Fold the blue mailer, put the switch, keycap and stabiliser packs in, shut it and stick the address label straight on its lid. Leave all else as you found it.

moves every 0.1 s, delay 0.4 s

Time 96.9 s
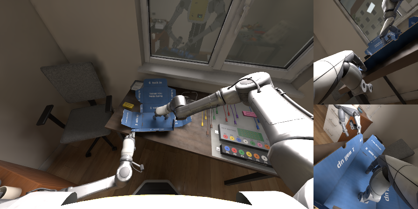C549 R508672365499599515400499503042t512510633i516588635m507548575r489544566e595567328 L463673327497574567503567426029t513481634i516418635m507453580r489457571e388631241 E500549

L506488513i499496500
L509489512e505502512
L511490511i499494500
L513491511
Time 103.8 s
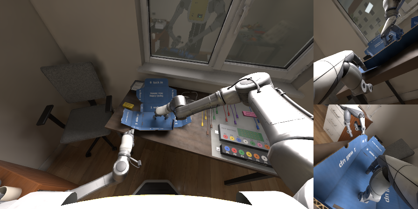C549 R508672365499599516400499503041t512510633i515588635m507547575r489544566e594567328 L461672331500576565500565424029t513481634i516418636m507453580r489456571e389632234 E500549

Rt500502500i502499500 L506489512
Rt500504500i502497500m500500499r500500499 L508490511
Rt500504500m500500498r500500498 L511491510
Rm500500497 L513491509
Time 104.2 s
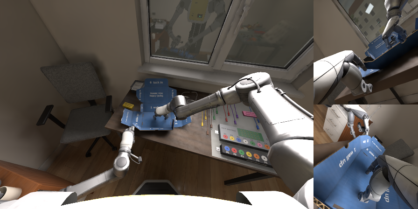C549 R508672365499599516400499503040t512511634i515588635m507547577r489544568e595567328 L462668336500575566500566425029t513481634i516418636m507453580r489456571e389632237 E500549

Rt500503500i501498500 L515493508
Ri501499500 L516494506
Rt500502500m500500501 L517496504
Rr500500501 L517498502i499500499e512506509
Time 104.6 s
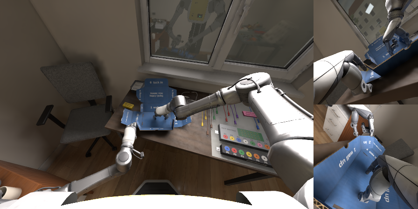C549 R508672365499599516400499503041t512510634i515588635m507547576r489544567e595568328 L465665340500575566500566425029t513481634i516418636m507453580r489456571e392633241 E500549

Rt500501501i501499501m500500502 L516499501
Ri501500501r500500502 L515500500
Rm500500502 L510500499
Rt500502500i501499500 Li500500501
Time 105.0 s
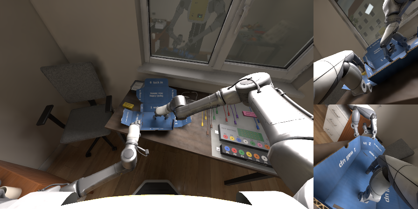C549 R508672365499599516400499503041t512510633i515588635m507547575r489544567e595567328 L472662342500575566500566425029t513481634i516418636m507453580r489456571e397636244 E500549

Rt500504500i501497500m500500499r500500499
Rt500505500i502496500m500500497r500500498 Li501500501
Rt500504500i502497500r500500497 Lt500499500i501502500
Rt500503500i501498500 L503502500t501496501i501506500
